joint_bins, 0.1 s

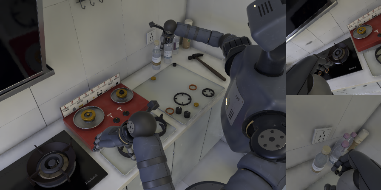R joints -25 63 36 96 30 -87 89, 369 -706 234, 21 -2 -98, -13 -99 0, 20, tips 15 22 125, 15 71 126, 6 43 74, -10 40 66, -21 39 60. L joints 63 46 -46 123 61 -91 38, 494 150 365, 0 0 -100, -91 41 0, 96, tips 15 12 123, 21 -106 124, 4 -106 125, -13 -107 122, -28 -104 102. Torso joints 804. Base. Camera 357 603 1026, 8 -73 -67, -100 -8 -3

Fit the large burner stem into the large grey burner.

124 124 139 120 126 133 124 52 128 128 128 128 128 128 128 128 128 128 128 128 128 128 128 128 128 128 128 128 128 128 255 128 128 128 128 128 128 128 128 128 128 128 128 128 128 128 128 128 128 128
